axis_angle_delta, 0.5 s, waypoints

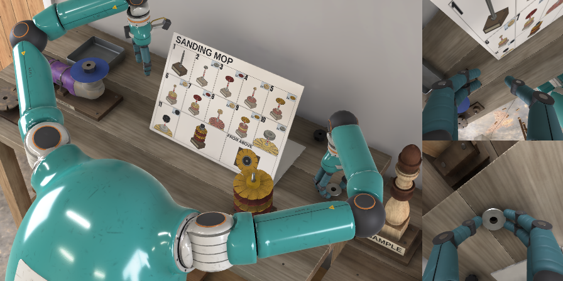R 558 -296 18, 0 -1 -100, -86 51 0, 36, tips 0 -27 145, 12 27 146, -12 27 146. L 501 281 227, 0 0 -100, -64 -77 0, 42, tips 0 30 145, 12 -29 146, -12 -29 147. Base. Camera -601 -761 1468, 56 42 -72, 57 -82 -3

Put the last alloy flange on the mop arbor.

right position: -0.2 0.2 1.2; gripper: 1.9; thumb: 0.0 1.3 -0.4; index: 0.0 -0.9 -0.2; middle: 0.0 -1.0 -0.3
left position: 0.0 0.0 0.0; gripper: 4.2; thumb: 0.0 0.0 0.0; index: 0.0 0.0 0.0; middle: 0.0 0.0 0.0
base: 0.0 0.0 0.0
